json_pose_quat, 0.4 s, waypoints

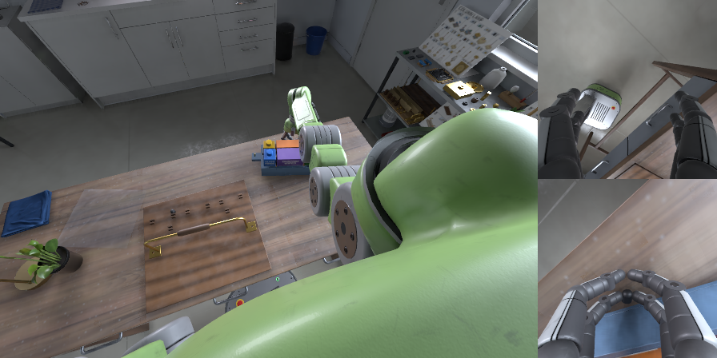R 590 -454 16, 1 0 -100, -74 -67 0, 2, tips 18 -10 144, 18 8 143, -18 13 146, -18 -14 146. L 64 596 125, 0 0 -100, 89 45 0, 126, tips 18 74 147, 18 -74 147, -18 -74 147, -18 74 147. Base. Head -30 60. Camera 91 -33 782, 43 -25 -87, -50 -87 0
{"right": {"position": [0.590, -0.454, 0.016], "rotation": [0.001, -0.914, 0.405, -0.002], "gripper": 0.002, "thumb": [0.018, -0.010, 0.144], "index": [0.018, 0.008, 0.143], "middle": [-0.018, 0.013, 0.146], "ring": [-0.018, -0.014, 0.146]}, "left": {"position": [0.064, 0.596, 0.125], "rotation": [0.000, -0.524, -0.851, 0.000], "gripper": 0.126, "thumb": [0.018, 0.074, 0.147], "index": [0.018, -0.074, 0.147], "middle": [-0.018, -0.074, 0.147], "ring": [-0.018, 0.074, 0.147]}, "base": [0.000, 0.000, 0.000], "head": [-0.523, 1.047]}

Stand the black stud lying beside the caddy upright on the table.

{"right": {"position": [0.592, -0.455, 0.027], "gripper": 0.013, "thumb": [0.018, -0.015, 0.146], "index": [0.018, 0.014, 0.147], "middle": [-0.018, 0.015, 0.147], "ring": [-0.018, -0.015, 0.147]}}
